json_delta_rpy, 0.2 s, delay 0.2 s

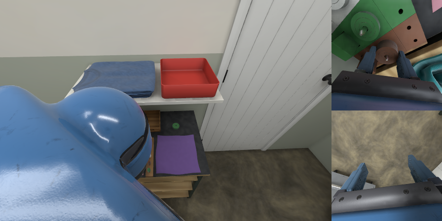R 516 -396 -7, 0 0 -100, 0 100 0, 94. L 160 787 51, -3 18 -98, -99 -13 0, 49. Head 52 46. Camera 80 63 776, 43 55 -72, 78 -62 0

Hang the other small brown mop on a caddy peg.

{"left": {"grip": 0.68}}
